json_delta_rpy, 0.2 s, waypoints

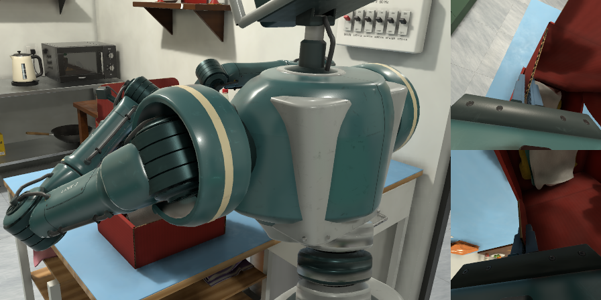R 497 -106 229, 50 -4 -87, 10 100 1, 3. L 490 120 227, 61 10 -78, 16 -99 0, 7. Base. Camera -368 501 570, 72 -61 -33, -64 -77 3

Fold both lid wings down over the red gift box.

{"right": {"position": {"x": -2.2, "y": 0.2, "z": -0.6}, "rotation": {"roll": 0.4, "pitch": -1.1, "yaw": 0.0}, "grip": 0.04}, "left": {"position": {"x": -1.7, "y": -0.8, "z": -1.6}, "rotation": {"roll": -0.1, "pitch": -0.7, "yaw": 0.0}, "grip": 0.07}}
